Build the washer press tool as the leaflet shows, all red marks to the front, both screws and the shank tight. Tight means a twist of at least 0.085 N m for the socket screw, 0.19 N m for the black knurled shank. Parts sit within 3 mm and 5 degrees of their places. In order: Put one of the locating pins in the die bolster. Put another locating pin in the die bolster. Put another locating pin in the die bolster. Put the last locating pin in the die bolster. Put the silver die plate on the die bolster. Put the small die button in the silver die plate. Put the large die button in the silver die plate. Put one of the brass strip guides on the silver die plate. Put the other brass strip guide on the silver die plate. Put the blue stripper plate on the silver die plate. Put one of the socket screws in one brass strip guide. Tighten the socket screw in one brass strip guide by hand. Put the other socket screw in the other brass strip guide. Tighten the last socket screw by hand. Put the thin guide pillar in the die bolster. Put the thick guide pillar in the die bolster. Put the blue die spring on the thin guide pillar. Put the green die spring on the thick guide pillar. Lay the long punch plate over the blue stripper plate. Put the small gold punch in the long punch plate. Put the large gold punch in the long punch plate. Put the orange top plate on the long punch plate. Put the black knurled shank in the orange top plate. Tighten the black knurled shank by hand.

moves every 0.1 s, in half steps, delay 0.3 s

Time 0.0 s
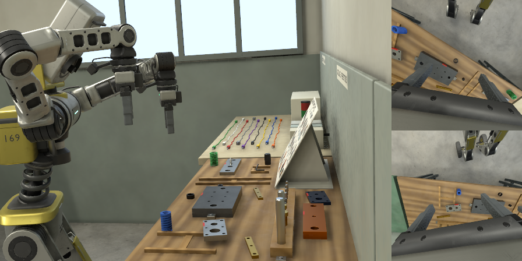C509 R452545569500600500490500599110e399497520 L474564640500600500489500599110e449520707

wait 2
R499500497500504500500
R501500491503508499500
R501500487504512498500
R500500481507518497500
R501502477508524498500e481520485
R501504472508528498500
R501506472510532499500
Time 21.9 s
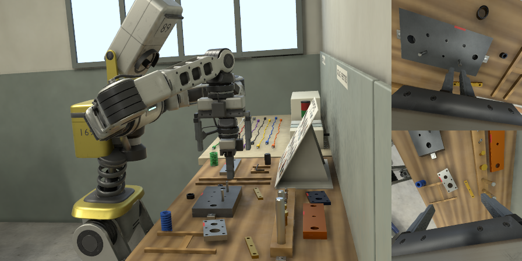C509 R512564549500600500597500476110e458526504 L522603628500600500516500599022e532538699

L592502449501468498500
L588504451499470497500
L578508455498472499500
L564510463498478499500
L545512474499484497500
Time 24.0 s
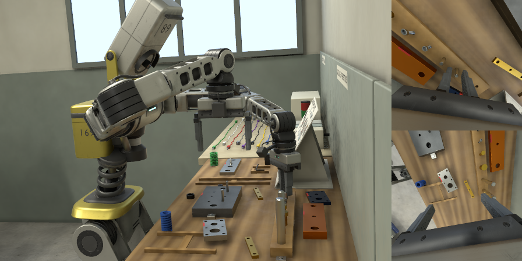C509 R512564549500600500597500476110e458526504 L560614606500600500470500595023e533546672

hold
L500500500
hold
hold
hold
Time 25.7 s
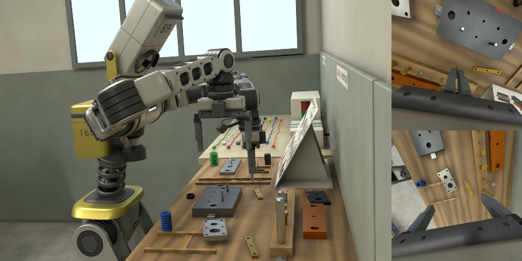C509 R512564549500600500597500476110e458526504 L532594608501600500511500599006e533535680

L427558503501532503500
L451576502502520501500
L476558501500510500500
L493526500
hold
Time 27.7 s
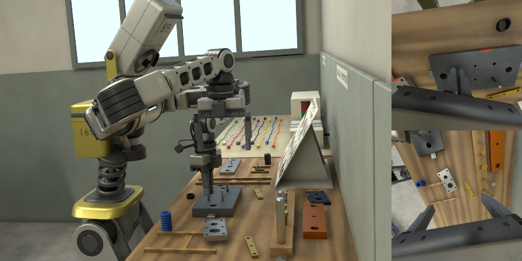C509 R512564549500600500597500476110e458526504 L501611609501600500554500584006e533542673

hold
L500504500500500500510
L500504500500500500508
hold
hold
R500514500 L500486500
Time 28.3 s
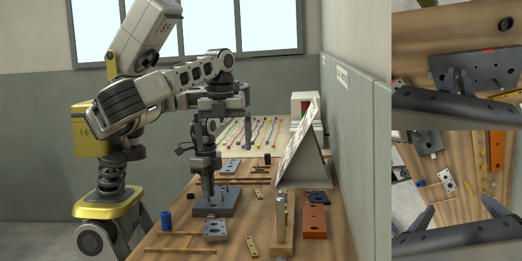C509 R512564549500600500597500476110e458526504 L501613609501600500554500584016e533543672

R500542500 L500464500
R495572504500496500500 L511452498
R485590512500490500500 L530458493
R474602522500480500500 L559470485500498500509
R465610530500472500500 L587480479500494500500
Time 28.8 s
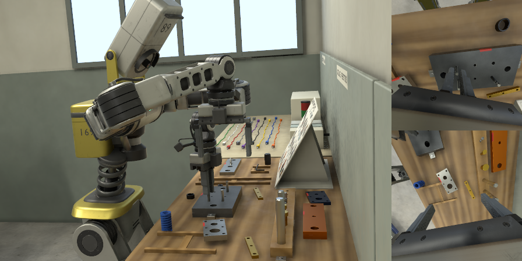C509 R512570549500600500597500476110e458527504 L502608609501600500554500584014e533541673

R465612530500472500500e497532493 L606488475500476500500
R473608523502480501500e504530498 L616494474500448500500
R484594514502488501465e507528500 L619500474500426500500
R492580505 L616502474500414500500
R500554500 L609504474500418500500
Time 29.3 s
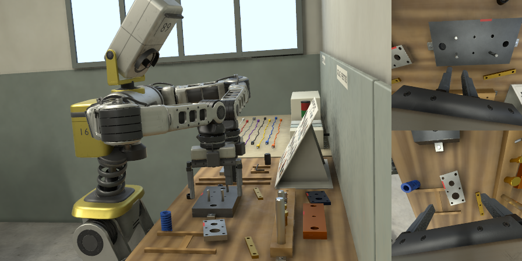C509 R505598555500600500600500496110e457537502 L522601604500600500543500590023e534538675

R500526500 L603508476498432499500
L586510481499454497500
L559510485499476497500
L533512490
L514514497
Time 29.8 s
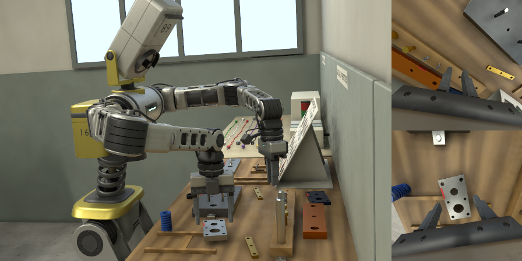C509 R503613557500600500600500499075e459542502 L552602598499600500476500597023e533540668

L504510500
L500504500
hold
hold
hold
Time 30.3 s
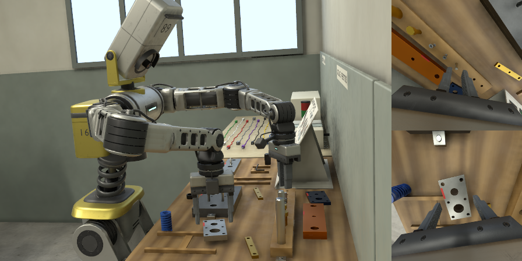C509 R503613557500600500600500499075e459542502 L558605597500600500470500596023e532542664

L499512497
L499524497
L498538499
L500544500
L500532500
L500514500
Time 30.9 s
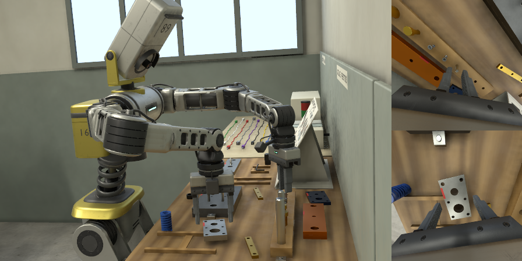C509 R503613557500600500600500499075e459542502 L558608596500600500470500596023e532544663

L500504500
hold
hold
L500498500500500500476
hold
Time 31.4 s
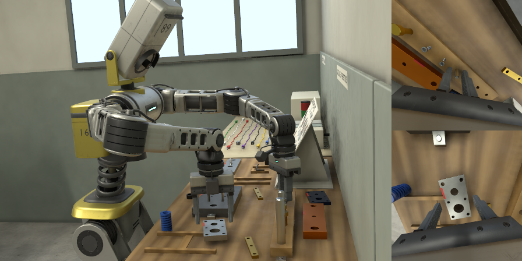C509 R503613557500600500600500499075e459542502 L558614596500600500471500596023e531547663

hold
L500500500
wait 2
L500476500
L497452501
L486442510500504500500
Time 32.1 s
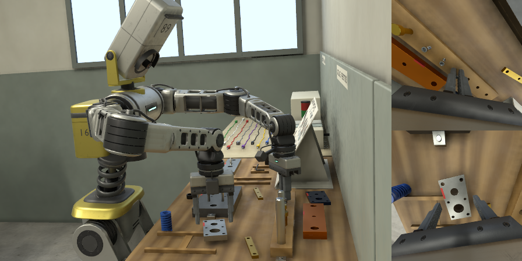C509 R503613557500600500600500499075e459542502 L558614596500600500471500596006e531547663

L469448523502512501500e506460535
L446450539502522501500
L429454552500528500500
L417460559499532502500
L413464563501534503500
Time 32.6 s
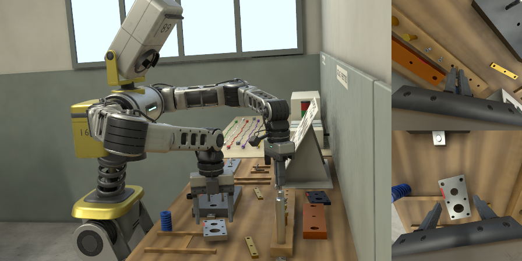C509 R503613557500600500600500499075e459542502 L553602600501600500476500597006e532541667

L412472565502534501500
L412480565502534501500
L412490565502534501500
L413502563502536501500
L419518557501534503500
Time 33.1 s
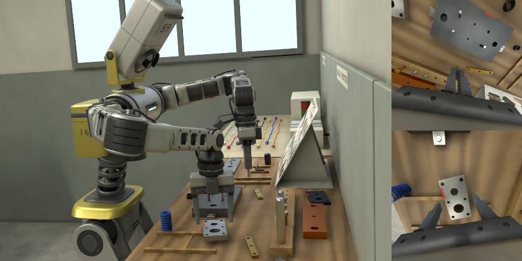C509 R503613557500600500600500499075e459542502 L531592616501600500506500600006e533533686

L427536551501528503500e496516533
L446564537500520500500e500526519
L466578523500514500500
L483558513
L495524504
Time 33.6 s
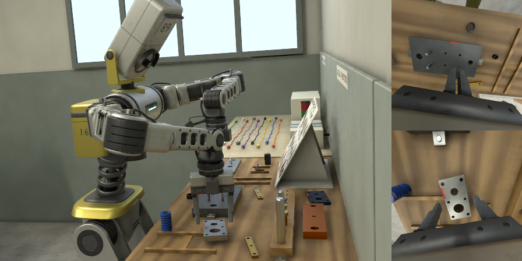C509 R503613557500600500600500499075e459542502 L510597631501600500534500594006e531534699

L500506500
hold
hold
hold
L500504500
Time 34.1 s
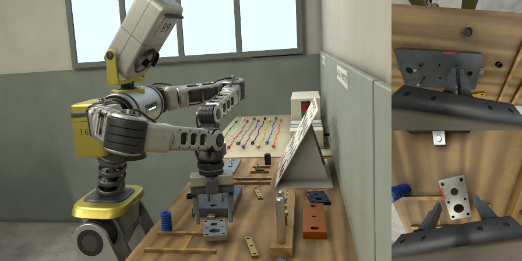C509 R503613557500600500600500499075e459542502 L507607633500600500538500592006e532540700

L500508500
L500510500
L500510500
hold
hold
hold
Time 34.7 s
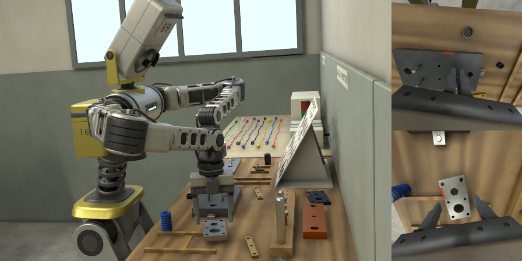C509 R503613557500600500600500499075e459542502 L507609633500600500538500592006e532541700

L500512500
L500522500
L500518500
hold
hold
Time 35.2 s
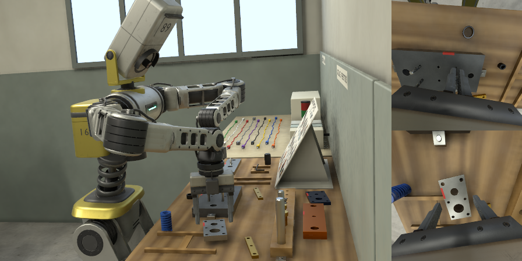C509 R503613557500600500600500499075e459542502 L507611633500600500538500592006e532542699

L500504500500500500510
L500504500500500500508
hold
hold
R500504500 L500486500
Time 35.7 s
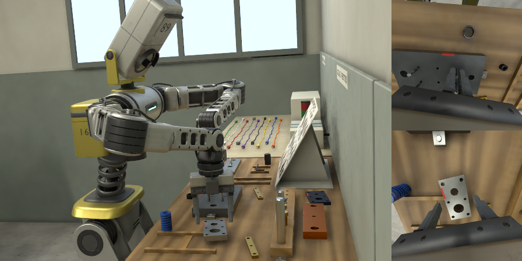C509 R503613557500600500600500499075e459542502 L507612633500600500538500592016e532543699

R499516497 L500462500
R498524496 L507448507500496500500
R499526497 L520448520500488500500
R500522500 L538454541500478500517
R502514501 L557458560500466500500
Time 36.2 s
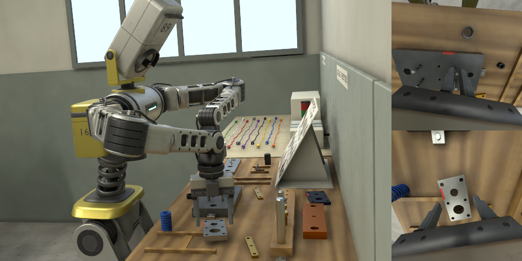C509 R503616556500600500600500499075e459543502 L507608633500600500538500592014e532541699

R500506500499500497460 L572460574500458500500
R500502500498500499460 L579464581500454500500e448486590
R500500500500502500460 L579468584502452501500e447490580
R500500500500500500490 L581470582502450501500e451498566
R500500500500500500490 L578472578500454500500e456498550
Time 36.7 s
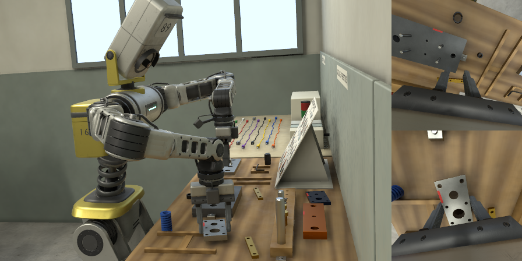C509 R503620556501600500600499499059e459545502 L521596647500600499511501599031e524535717

R500500500500500500490 L570476573501458498500
L555480559503466499500
L541484540500476500500
L524490522500488500500
hold
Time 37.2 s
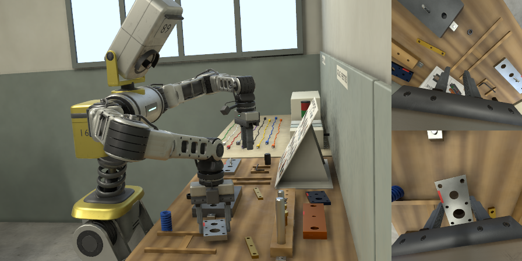C509 R503620556500600500600500499059e459545502 L540588668500600500469500595031e512534734

hold
L500500500
hold
L500500500500498500500
hold
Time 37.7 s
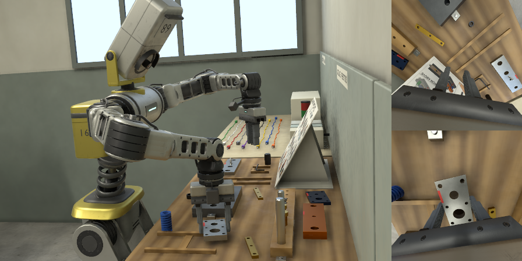C509 R503620556500600500600500499059e459545502 L545586672500600500462500592031e510534736

hold
R500488500
R501474503
R503460518500502500500
R503448540500504500500
R506446568500506500500e557472522
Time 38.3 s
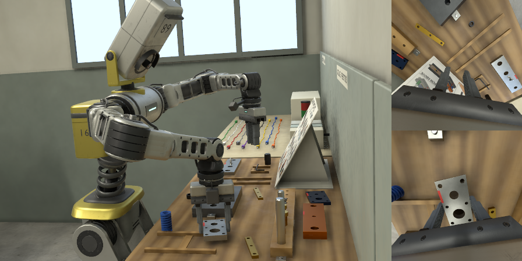C509 R503619556500600500600500499059e459545502 L545586672500600500461500592031e510534736

R510448589500508500500e581470537
R510456604500510500500e594476553
R510462608500510500500e597482567
R510470611501510498500e594484576
R510480611501510498500e589486587
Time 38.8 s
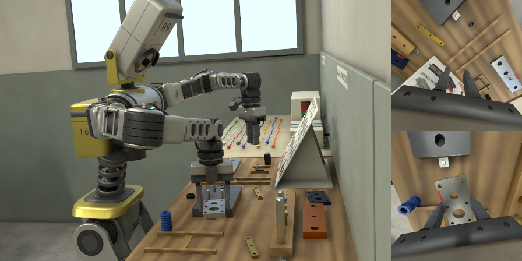C509 R505607569500600500600500494059e471539507 L545586672500600500461500592031e510534736

R510490611500510500500e582496595
R511496609502510501500e570496599
R509504601503510499500
R508504588501508498500
R506506565501506498500
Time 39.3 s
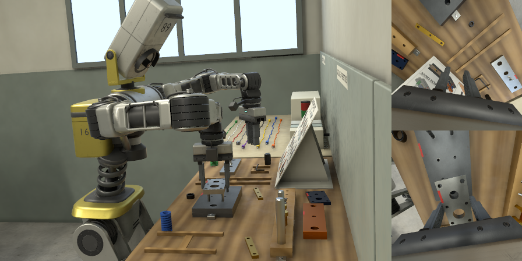C509 R507601599500600499599500485059e495536529 L545586672500600500461500592031e510534736

R504508543
R503506518
R501504506
hold
hold
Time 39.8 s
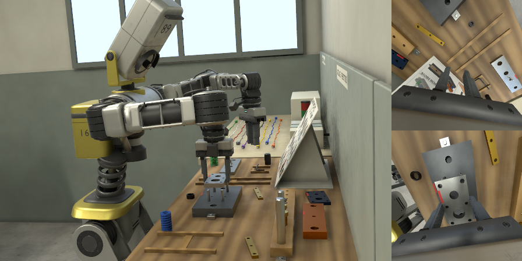C509 R509604619500600500598500478059e506537548 L545586673500600500461500592031e510534736

hold
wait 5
R501502498
R503506499500502500500
R502508501
R499506502
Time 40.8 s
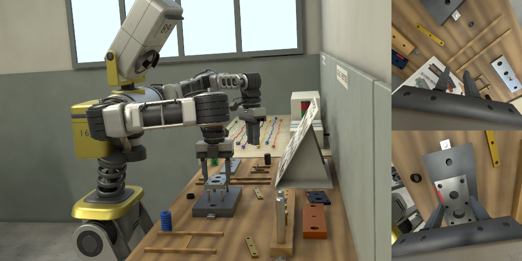C509 R509605620500600500598500479059e506538549 L545586672500600500461500592031e510534736

hold
R500498500
hold
hold
R500510500
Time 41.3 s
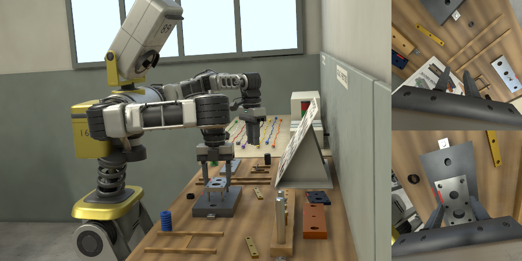C509 R509607620500600500597500478059e506539549 L545586672500600500461500592031e510534736

R500524500
R498532499
R498532499
R500522500
R500510500
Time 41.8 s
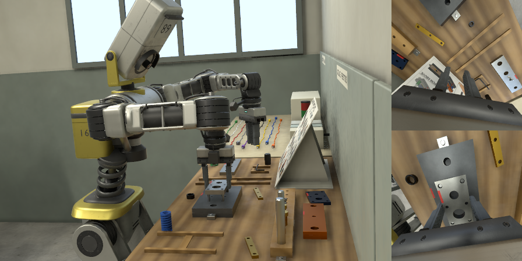C509 R510610620500600500597500478059e506541549 L545586672500600500461500592031e510534736

hold
hold
R500504500500500500510
R500504500500500500507
hold
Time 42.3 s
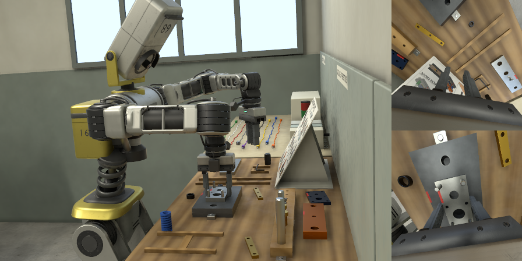C509 R509615620500600500597500478059e507544550 L545586672500600500461500592031e510534736

hold
R500490500 L489512498500506500500
R500470500 L468532494499518502500
R499450490500502500500 L439552487498534506500
R499440471500508500500 L413564480497550508500
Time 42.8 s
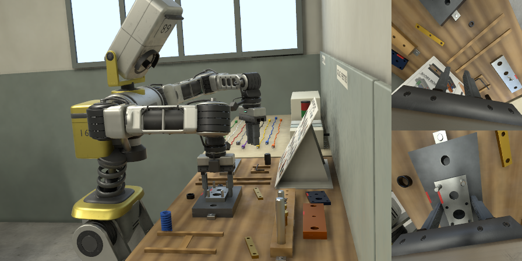C509 R509615620500600500597500478066e507544550 L545586672500600500461500592031e510534736

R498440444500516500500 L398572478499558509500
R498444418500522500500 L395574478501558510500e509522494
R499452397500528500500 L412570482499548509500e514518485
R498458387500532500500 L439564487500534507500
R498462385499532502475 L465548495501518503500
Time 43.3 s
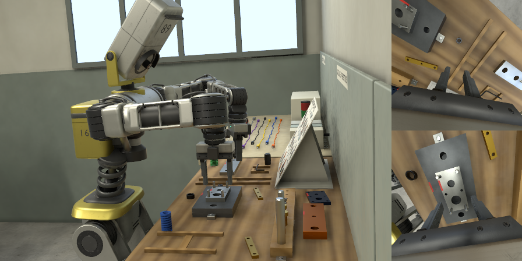C509 R509603614500600500596500472066e503537543 L527600669495600500494500600031e509540737

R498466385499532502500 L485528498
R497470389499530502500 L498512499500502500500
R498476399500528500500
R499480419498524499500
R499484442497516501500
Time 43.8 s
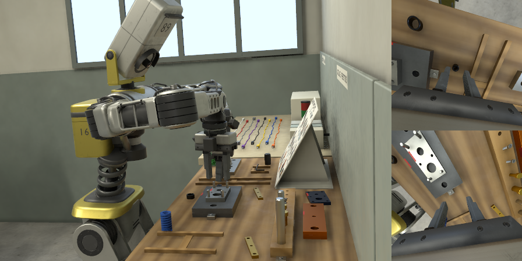C509 R509592585500600501584500446041e484532517 L512615666490600502522500598031e512544735

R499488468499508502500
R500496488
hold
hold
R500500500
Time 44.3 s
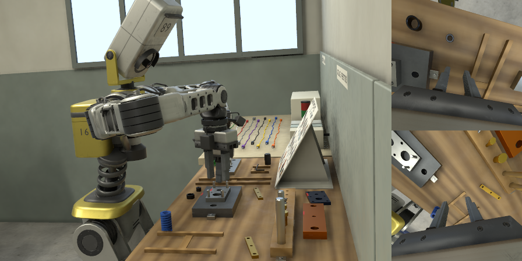C509 R508587566500600500573500432041e467533506 L513615666490599503522500598031e512545734

L485498498501508506500
L462496492503522514500
L432494488510542525500
L404492484518562535500
L405492485519562533500
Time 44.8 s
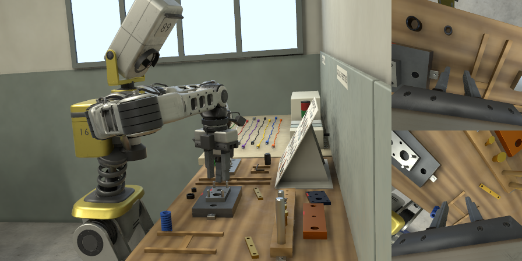C509 R508587565500600500573500432041e467533506 L512615666489599503524500597031e512545734

L430494491516546524500e548508417
Re499492502 L460500496510526514500
L484506499505510508500
L496508500
hold
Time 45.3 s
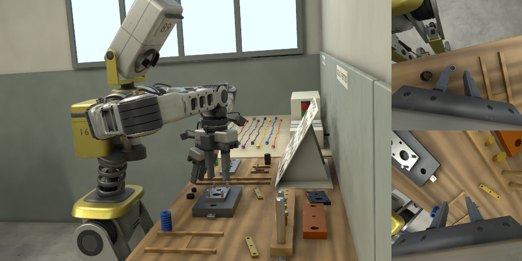C509 R508587565500600500573500432041e467533506 L491614662471592525565499576031e525547716

hold
hold
L520474484
L538446467
L541434462
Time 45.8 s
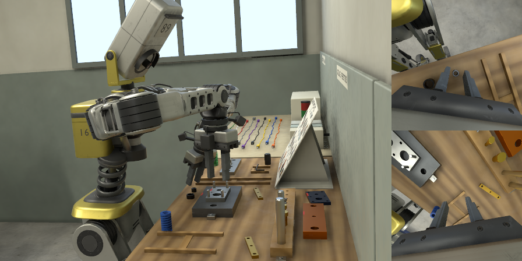C509 R508586565500600500573500432041e467532506 L489615662469591529568500573031e527548713

L532440468
L518462483
L506488494
hold
L500502500
